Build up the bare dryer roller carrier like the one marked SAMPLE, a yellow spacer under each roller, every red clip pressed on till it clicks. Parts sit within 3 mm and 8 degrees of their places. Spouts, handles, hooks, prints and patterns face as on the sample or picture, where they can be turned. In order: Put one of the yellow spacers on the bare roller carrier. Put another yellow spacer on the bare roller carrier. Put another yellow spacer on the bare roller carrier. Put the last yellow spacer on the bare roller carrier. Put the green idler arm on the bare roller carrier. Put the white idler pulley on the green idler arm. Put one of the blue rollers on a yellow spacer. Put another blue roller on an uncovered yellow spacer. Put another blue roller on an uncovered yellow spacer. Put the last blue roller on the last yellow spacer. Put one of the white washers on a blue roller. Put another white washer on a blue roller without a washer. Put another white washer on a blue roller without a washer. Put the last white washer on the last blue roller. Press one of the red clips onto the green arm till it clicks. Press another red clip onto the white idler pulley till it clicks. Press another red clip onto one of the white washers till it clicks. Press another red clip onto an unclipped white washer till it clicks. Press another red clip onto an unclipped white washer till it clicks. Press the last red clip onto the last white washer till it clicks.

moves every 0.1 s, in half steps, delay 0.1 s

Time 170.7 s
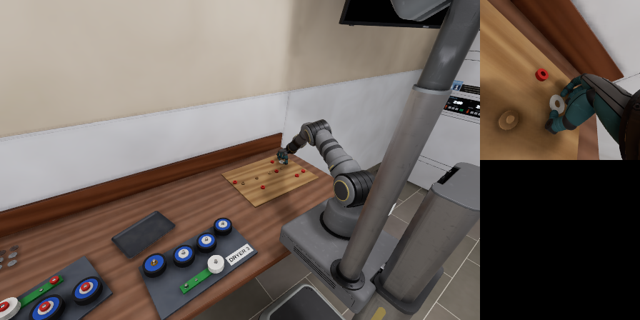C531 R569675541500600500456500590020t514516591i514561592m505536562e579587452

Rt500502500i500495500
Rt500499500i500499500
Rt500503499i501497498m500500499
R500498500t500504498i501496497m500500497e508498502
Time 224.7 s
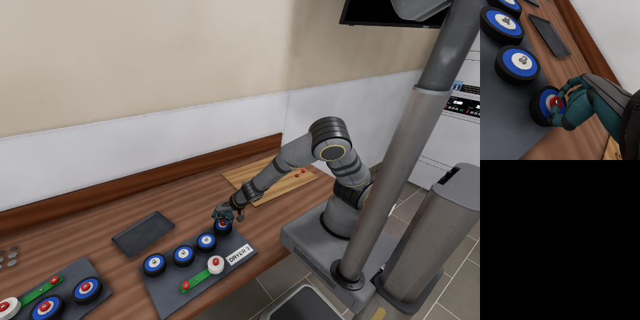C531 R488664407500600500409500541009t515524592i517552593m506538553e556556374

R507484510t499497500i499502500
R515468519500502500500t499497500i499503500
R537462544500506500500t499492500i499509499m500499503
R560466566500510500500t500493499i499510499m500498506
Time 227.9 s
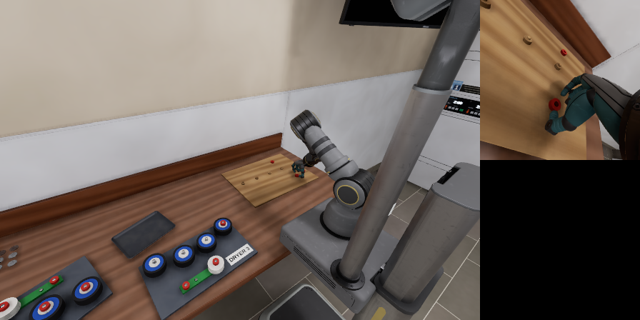C531 R584673505499600500463500593023t513515591i514564592m506536562e560573437

hold
hold
R500500500
hold
R500500498
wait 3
R500506502t500503500i500497500
R500510502t500505500i500495500
R502512502i500495500
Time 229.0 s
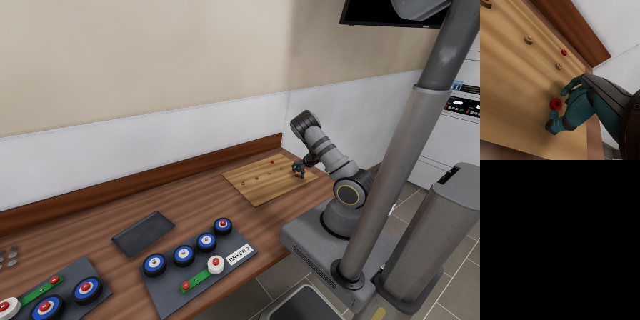C531 R584674504500600500463500593021t513516591i514562592m506536562e560573437

Rt501504500i501495500
Ri501495500
Ri501495500
Rt500502500i500495500
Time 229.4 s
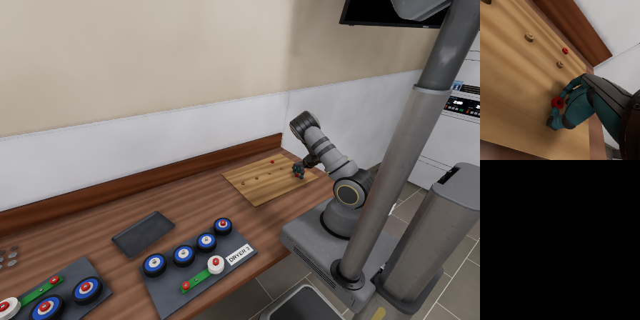C531 R584675505500600500463500593013t514521591i515556592m506536562e560574438

Rt500503500i500495500
R500498500t500504500i500495500
R498496500t500500499i500499499
R498484498t500502498i501497498m500500499
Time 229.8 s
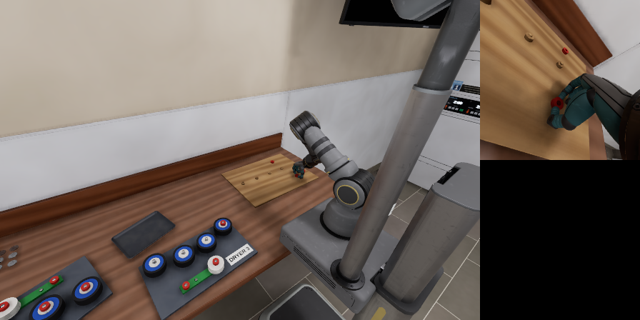C531 R584675505500600500463500593009t514522591i515552593m506536562e560574438

R492470494t500505498i501495497m500500497
R475456478500498500500
R453448459500494500500t501505499i501494498m500500497e486448441
R428454436500488500500m500500497e481442423
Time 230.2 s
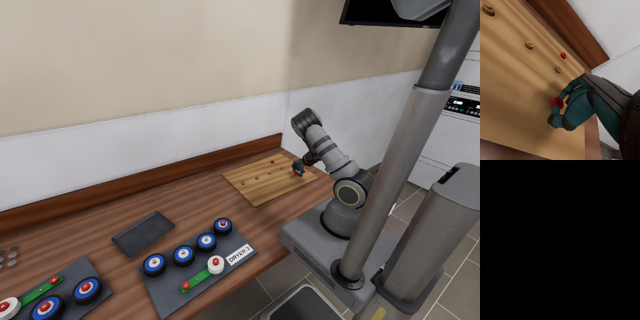C531 R582670503500600500462500593008t514523591i515552592m506536559e560570435

R409464421500484500500i501493497e481444413
R398476412500482500500m500500497e487446411
R396482408500480500500e493452412
R394486406498478500500e501456416
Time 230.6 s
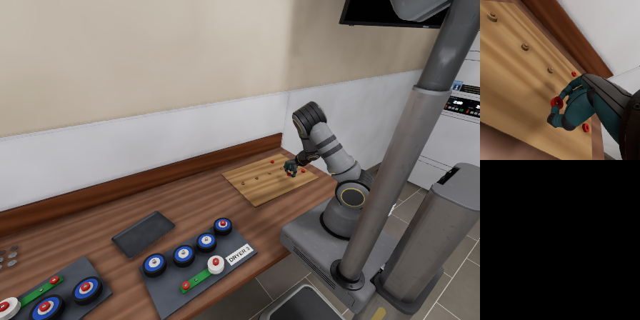C531 R567664490500600501455499589008t515523591i515552592m506536556e557561421

R396488406498476500500t499505498m500500498
R396486406498474500500
R398486406500474500500
R398486404500472500500m500501499e526470434
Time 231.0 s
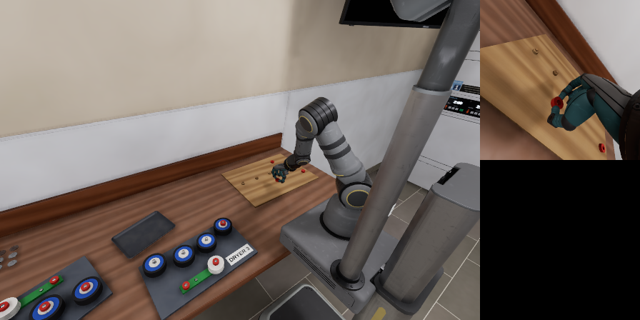C531 R549661473500600500443500582008t515524591i515552592m506536554e558554407

R400486404498472500500e524476440
R402486402498470500500
R402486402498470500500
R404486400500470500500
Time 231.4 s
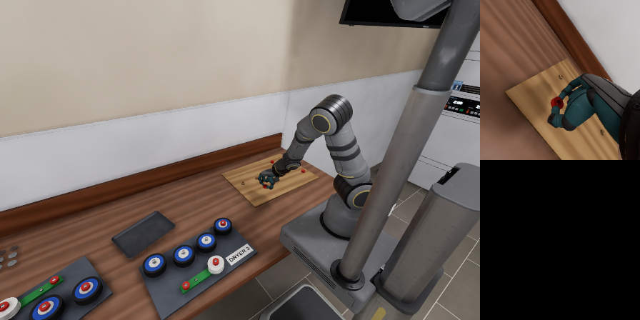C531 R532659457500600500430500571008t514524591i515552592m506537553e563549397

R404486400500470500500
R406486400498470502500
R408486397498470502500
R408484397498472502500
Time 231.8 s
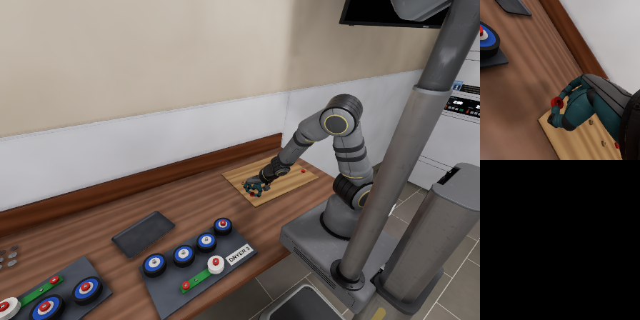C531 R516657439500600500419500558008t514524591i515552592m506537553e567547390

R409484395500472500500
R409484395500472500500
R409486395500474500500
R411486393498476500500
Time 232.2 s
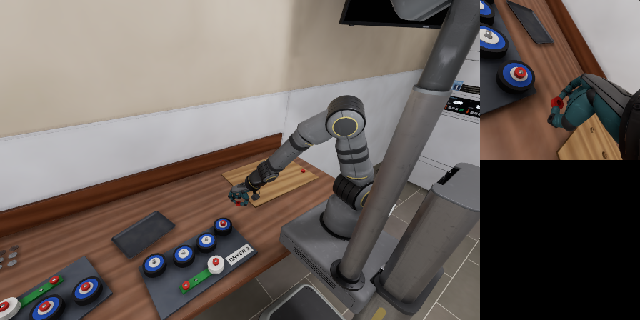C531 R501654421501600500410500544008t514524591i515552592m506537553e568546386

R411486393498478502500
R413486393498478502500
R416490397500480502500
R424500404500484500500
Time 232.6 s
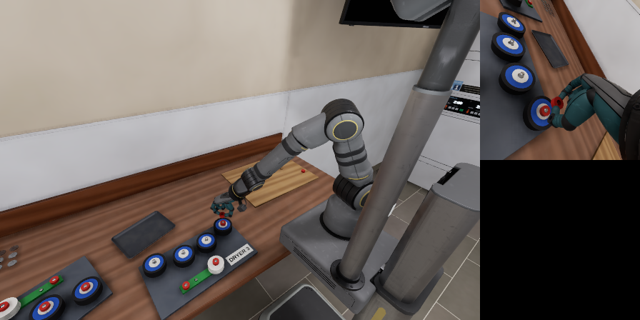C531 R486652403500600500405500532008t514524591i515552592m506537553e565548384

R435512418500488500500e459526486
R454524441498492500500
R470530464498494502500
R485530483
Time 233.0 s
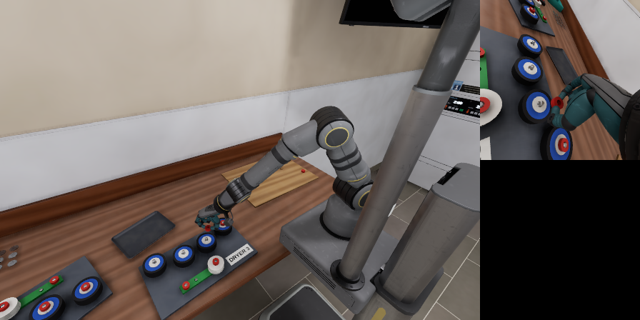C531 R476654389501600500403501525008t514524591i515552592m506537553e559552382

R494526494
R500516500
R500508504500500500500
R502502502
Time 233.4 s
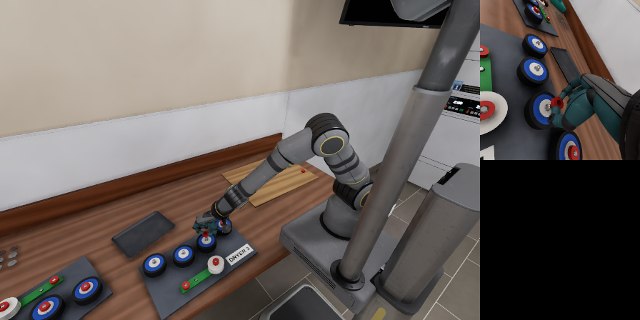C531 R474659388500600500403500524008t514524591i515552592m506537553e555555378

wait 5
R502498504
hold
hold
hold
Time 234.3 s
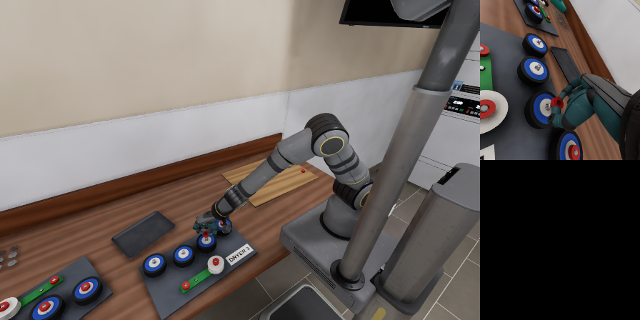C531 R474659388500600500403500524008t514524591i515552592m506537553e555555378

hold
R500502502
R502506502
R502510502
R502514502
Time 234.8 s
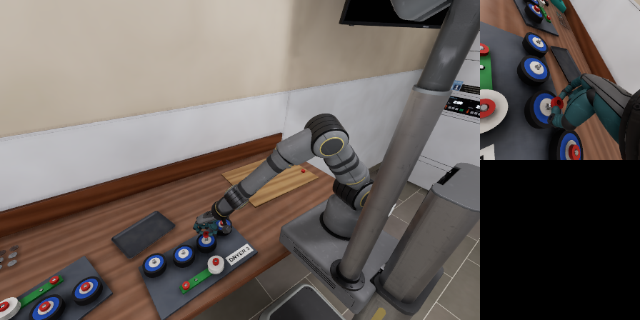C531 R474659388500600500403500524008t514524591i515552592m506537553e555556378

R500516502
R500518502
R500518502
R502516502
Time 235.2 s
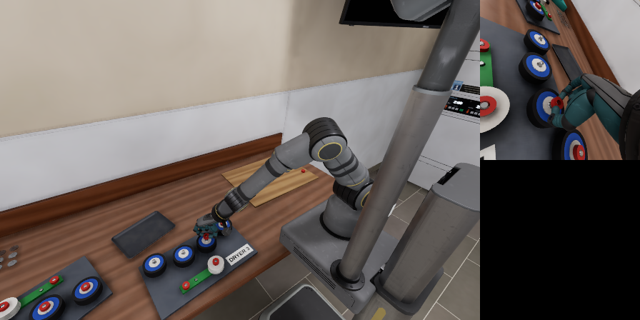C531 R474662388500600500403500524008t514524591i515552592m506537553e553557376

R502512502
hold
R500502502
hold
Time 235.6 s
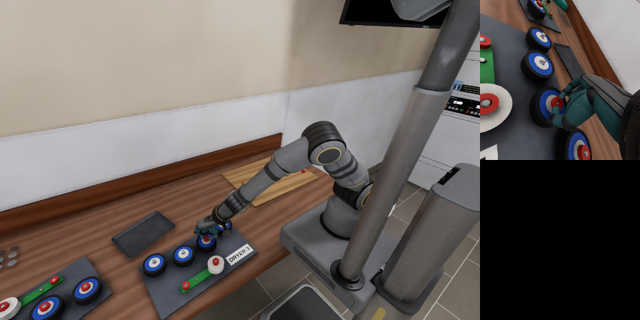C531 R475664388500600500403500524008t514524591i515552592m506537553e552559374

hold
R500502502t500507497i502491495
R500506502t501515493i503484490m500500501
R500510502t503523486i506477482
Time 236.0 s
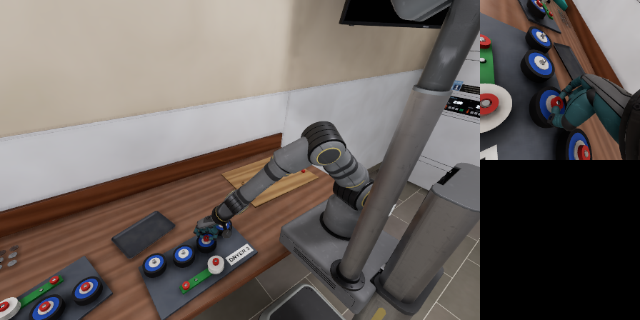C531 R474664388500600500403500524008t514524591i515552592m506537553e552559374

R500514502t503525485i505476481
R502518502t503526485i505475481m500501499
R502522502t503526484
R502524502
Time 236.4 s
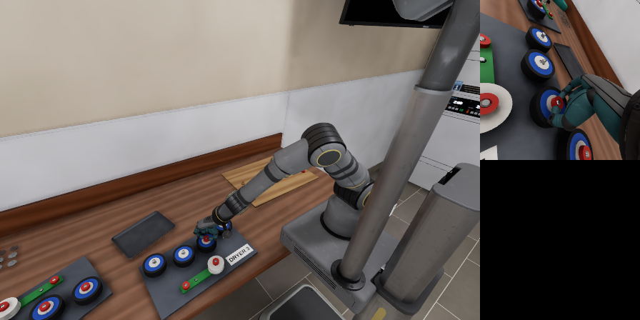C531 R474665388499600500403499524009t515524591i515552592m506538554e552560373

R500526502
R500526502
hold
R500518502
R500510502
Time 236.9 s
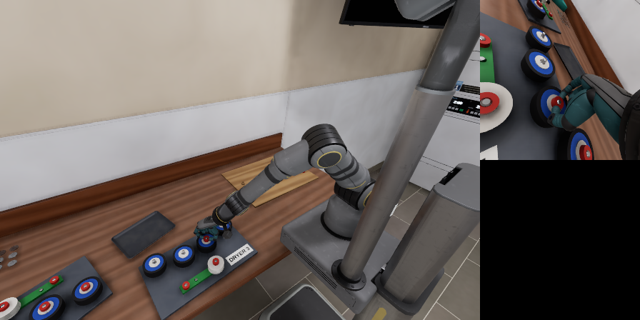C531 R474665388499600500403499524009t515524591i515552591m506538553e552560372

R500502502
R500498502
R500496502
R500496502
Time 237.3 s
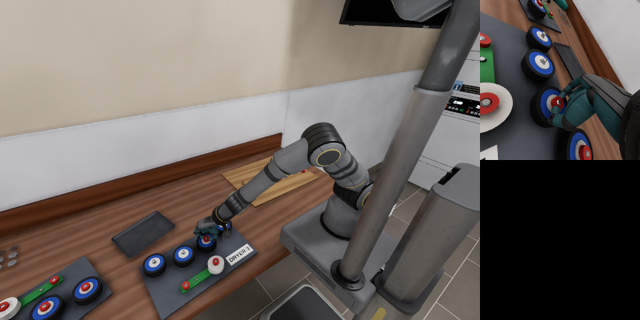C531 R474665388500600500403500524009t514524591i515552592m506538553e552560373

hold
Rt504526482
hold
hold
Rt501515493i503486492
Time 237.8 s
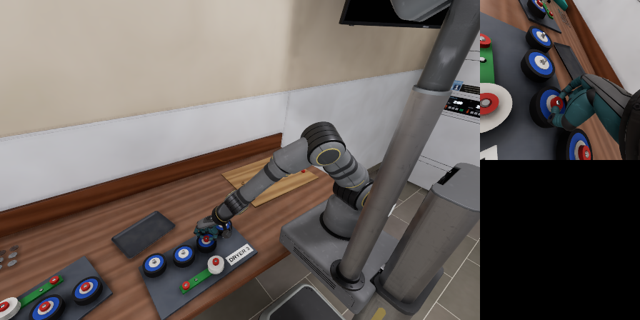C531 R474665388500600500403500524008t515524592i515551592m506538553e552559374

Rt499500500i500499500
Rt500499500i500501500
R502496504t500498500i500502500
R505482510t500498499i500502499
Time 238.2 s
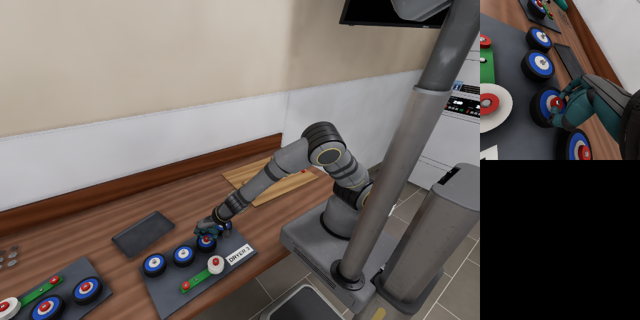C531 R474664388500600500403500524010t515523592i515552593m506538553e552559374

R511468521500502500500t499497499i500503499
R527460548500504500500t498492499i499509499m500499503
R543466578500508500500i499510500m500500505
R557478605500510500500t499496499m500500505
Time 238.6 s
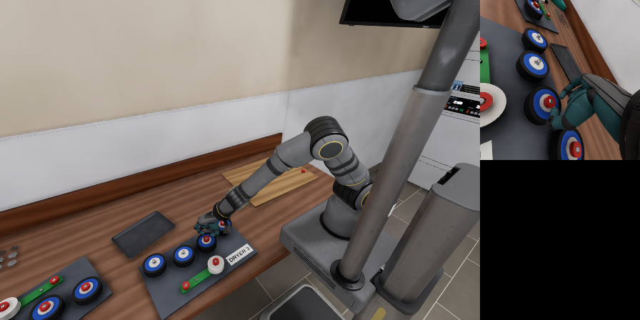C531 R476660391500600500403500525016t514519591i514556592m506538553e555556377

R563490618500512500500i499503499m500500505
R568500624500514498500m500499504
R568504624500516498500m500499504
R568504626500518500500
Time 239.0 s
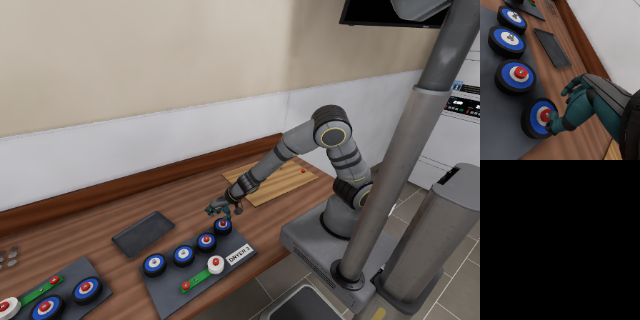C531 R485658409500600500405500531023t513515591i513563591m506537560e559551384

R570506626500520500500e502496536
R570506626500520500500e500500538
R568506624500520500500e499502542
R568504624500522500500e497504546
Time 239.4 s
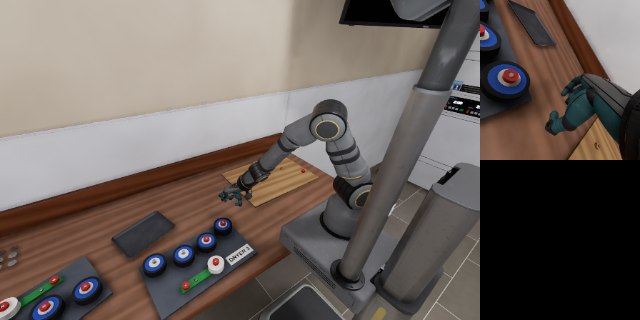C531 R497659430500600500409500541023t513515590i513563591m506537562e560550391

R568504626500522500500e495508548
R568504626500524500500e493510549
R568506626500522500500e491516551
R568504624500522500500e489518553
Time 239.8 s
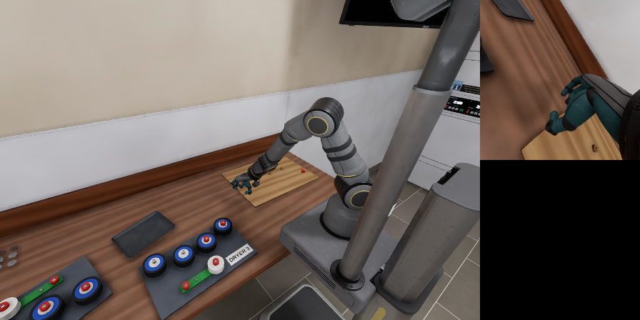C531 R508659451500600500415500552023t513515590i513563591m506537562e559552399

R568504626500522500500e487522555
R568504626500524500500
R568504626500524500500
R568504624502522500500
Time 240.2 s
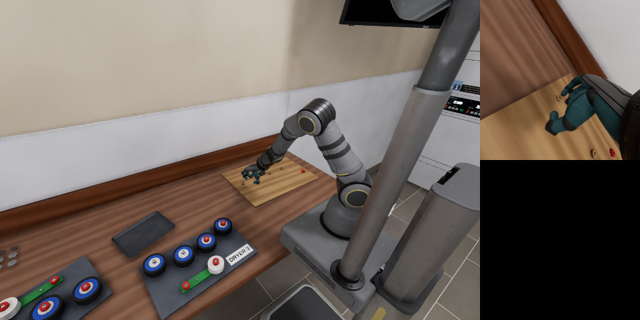C531 R519660472500600499422500563023t513515590i513563591m506537562e557555409

R568504624502522500500
R568504624502522498500
R568504626500522500500e494550564
R568504626500520500500
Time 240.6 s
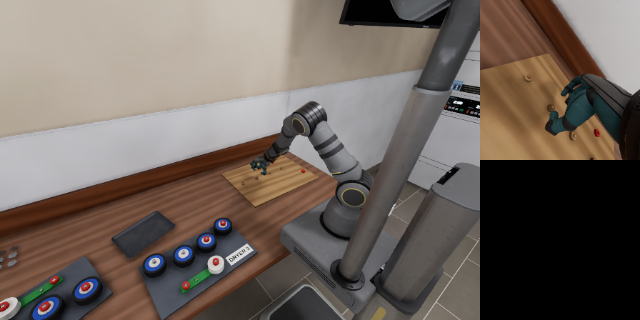C531 R530661493500600500431500573023t513515590i513563591m506537562e556561420

R568504624500518500500
R568504624502518500500
R568506624502516500500
R565510620502514500500
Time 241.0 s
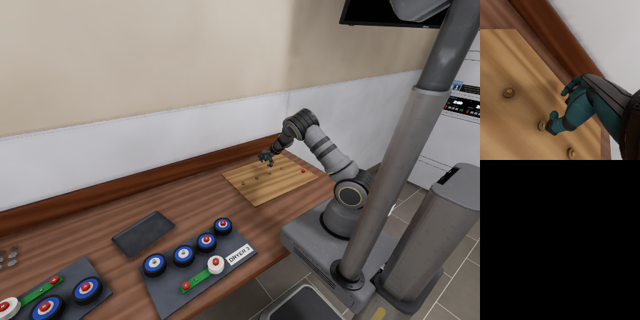C531 R541662515500600499440501580023t513515590i513563591m506537562e556571431

R563518614502512500500
R552532595502510500500
R538544572
R521548543500504500500
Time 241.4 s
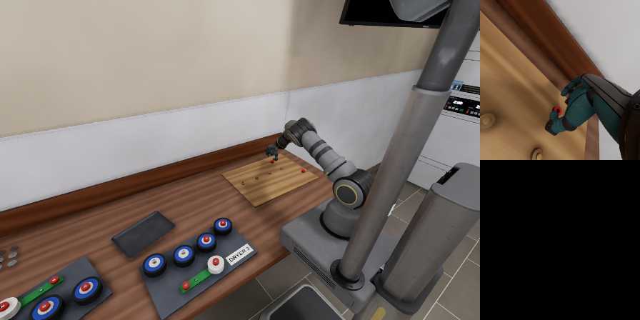C531 R551665534500600499446501584023t513515590i513563591m506537562e561584444

R509544521
R502530508
hold
hold
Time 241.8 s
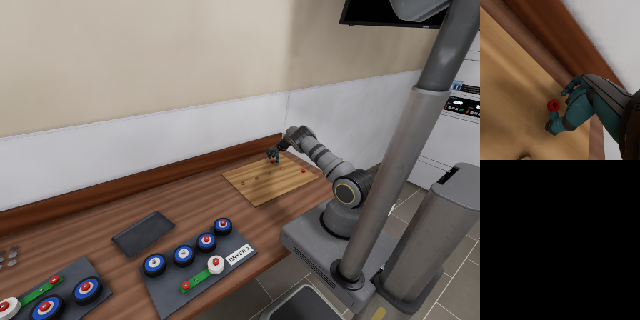C531 R554673540500600499448501585023t513515590i513563591m506537562e564592448

hold
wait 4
R500498498
hold
hold
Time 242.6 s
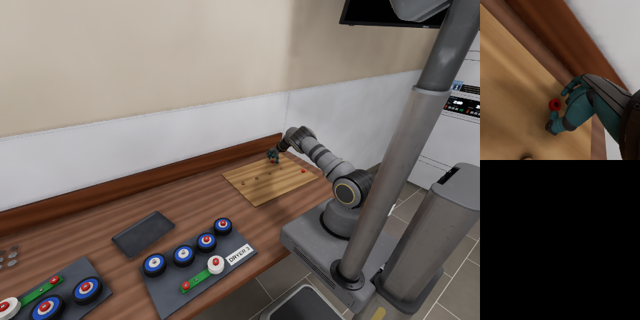C531 R554673540500600499448501585023t513515590i513563591m506537562e564593448

R500500500
hold
Rt500502500i500498500
R502506500t501505500i501495500
R502512500
R502512500i501495500
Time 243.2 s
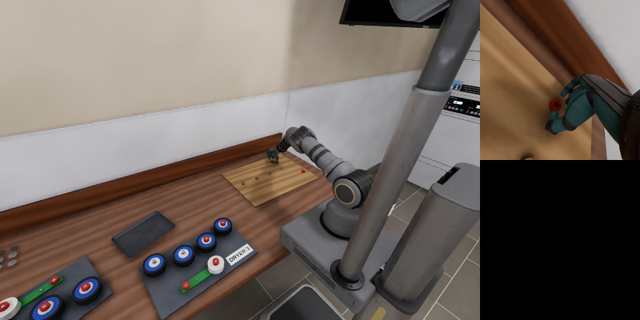C531 R554673539500600499448501585020t513516590i514562591m506537562e564593448

Rt500502500i500496500
Rt500502500i500496501
Rt500502500i500496501
Rt501503500i501495500
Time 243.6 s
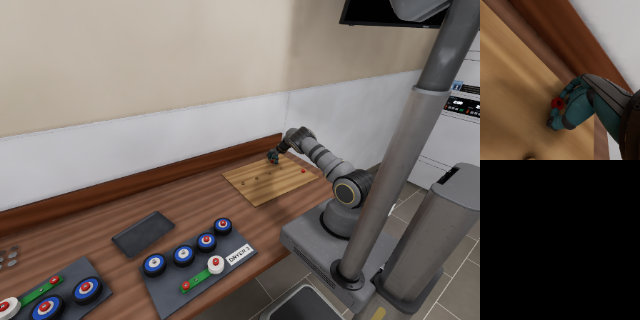C531 R554675539500600499448501585014t514520591i514556591m506537562e564593449

Rt501504500i501495500
Rt500499500i500499500
R500496500t500502499i500498499m500500499
R500484498t500504498i501495497m500500497
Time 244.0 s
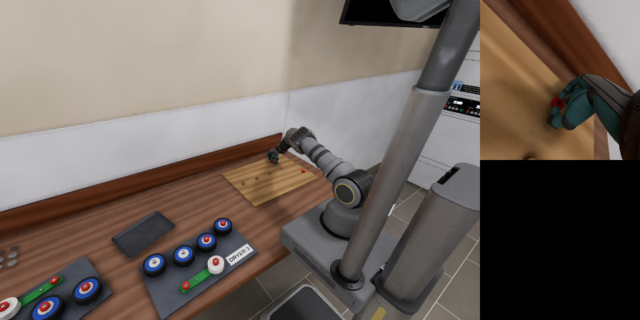C531 R554675539500600499448501585010t514522591i515553592m506537562e564593449

R496468492t500505498
R482454469502498500500t500506498i501494497m500500497
R464446440502494502500i501494498m500500497
R446454409500490502500t501505498
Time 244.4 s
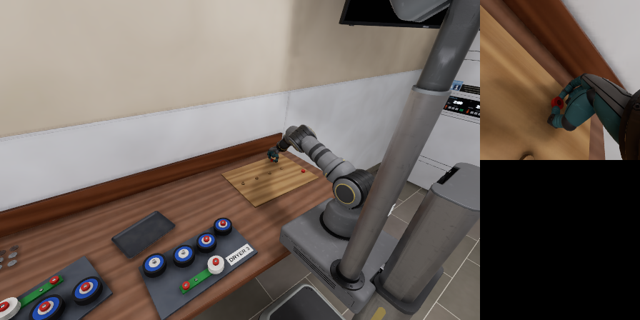C531 R553671538500600500448500585009t514523590i515552591m506537559e563590447

R435466390498488500500m500500497
R426480378498486500500
R424486374498484500500
R424488372498482500500m500500498e479434421
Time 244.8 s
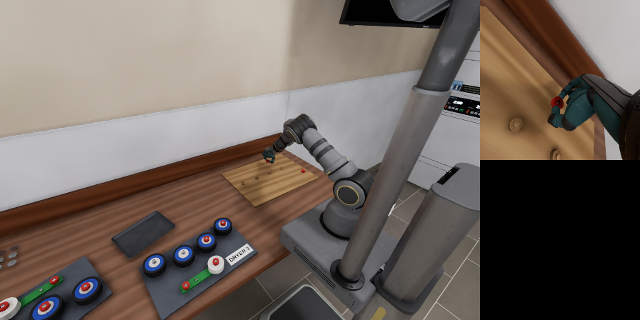C531 R544664522500600500443499582008t514524590i515553592m506537556e557575436

R426488374498482500500
R424488374498480500500
R424488374498480500500m500501498
R426488374500478498500
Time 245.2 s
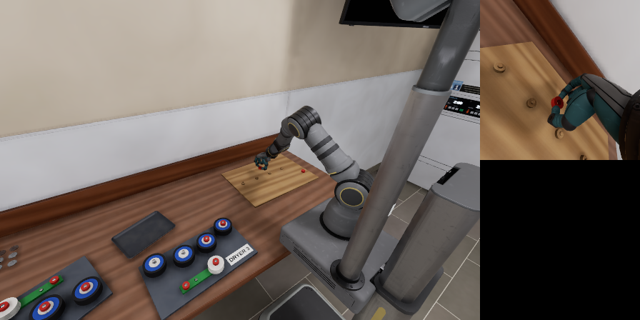C531 R531662500500600500435499576008t514524590i515553592m506537554e555564423

R426488376500478498500
R426488376500478500500e508464435
R426488376498478500500e508470439
R426488376498476500500e508474441
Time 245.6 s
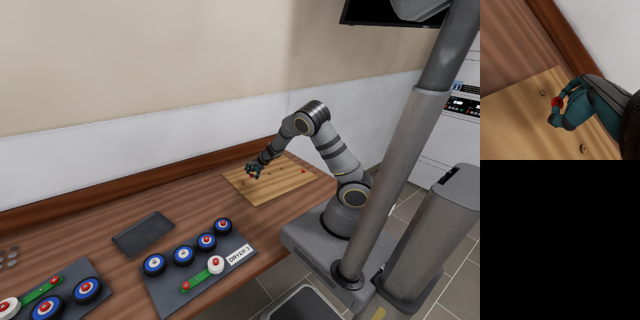C531 R518660479500600501425500567009t514524590i515553592m506538553e556557412

R426488376498476500500
R426488376498476500500
R426488376500476500500
R426488376500476500500
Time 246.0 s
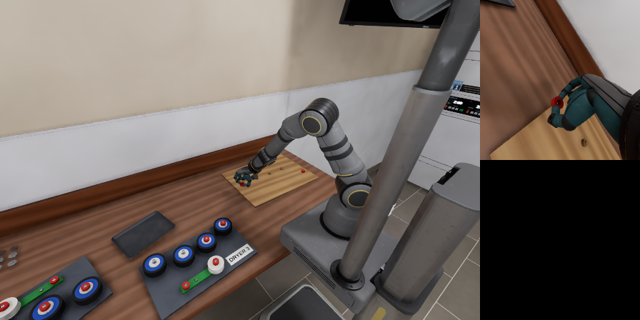C531 R506658458500600500417500556009t514524590i515553592m506538553e558553402

R426488376500476500500
R426488378498476500500
R426488378498478500500
R426488378498478500500
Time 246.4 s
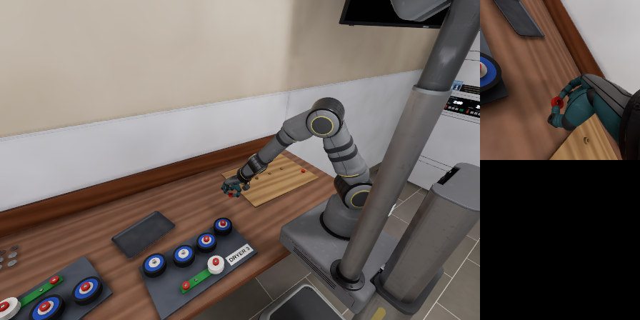C531 R494656436501600500410500544009t514524590i515553592m506538553e560551396

R426488376500478500500
R424486378500478502500
R424486378500480502500
R426486376498482500500
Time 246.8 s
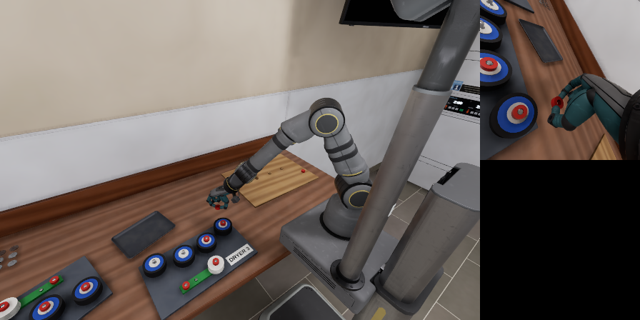C531 R481654415500600501405500532009t514524590i515553592m506538553e560551397

R426486376498482500500
R426486376498484500500
R427490380500484502500
R433500388500486502500e451540483
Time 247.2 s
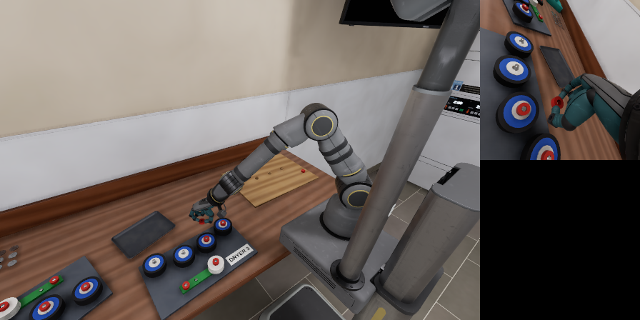C531 R468652394501600500402500522009t514524590i515553592m506538553e554554397

R442512403500490500500
R458524430498494500500
R473532456
R487534477
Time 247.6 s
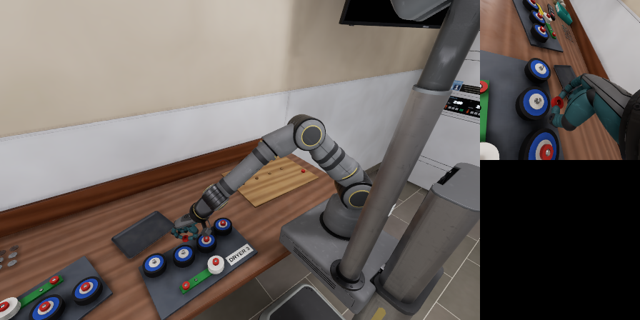C531 R458654377501600500401501516009t514524590i515553592m506538553e546561394

R495528490500498502500
R500518498
hold
hold
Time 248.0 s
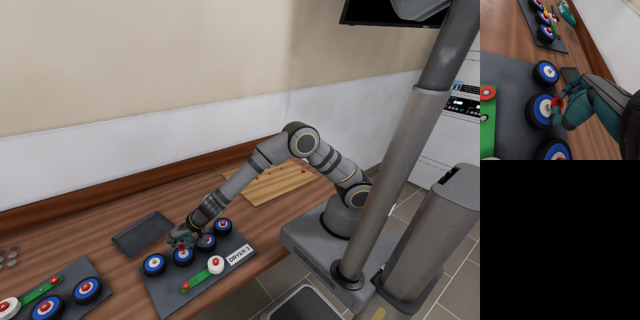C531 R456659373500600500401500515009t514524590i515553592m506538553e543565391

hold
R500498502
hold
R500500504
R502502504
R504508504
R504512502
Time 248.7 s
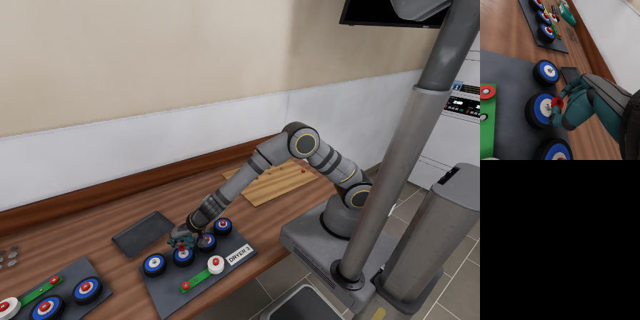C531 R456659374500600500401500514009t514524590i515553592m506538553e543565391

R502514502
R502516502
R502516502
R502514502
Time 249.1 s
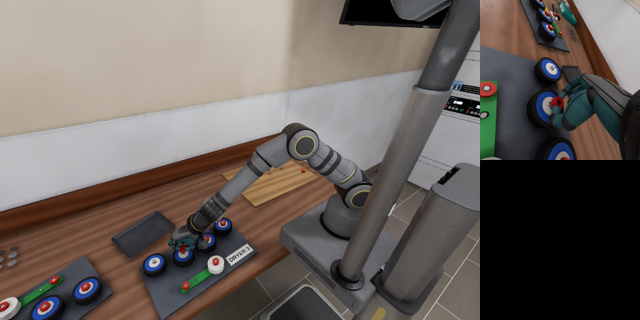C531 R457662374500600500401500514009t514524590i515553592m506538553e543566390

R500512502
R500506502
hold
hold
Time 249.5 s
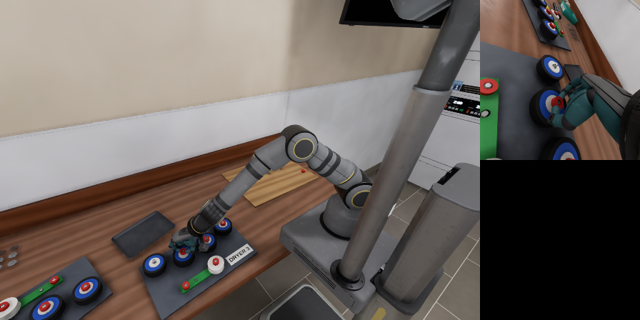C531 R457664374500600500401500514009t515524591i515553592m506538553e542567389

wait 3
R500500504
hold
hold
R502502504t501511495i502488494m500500501
R502504504t502520489i504481487m500500502
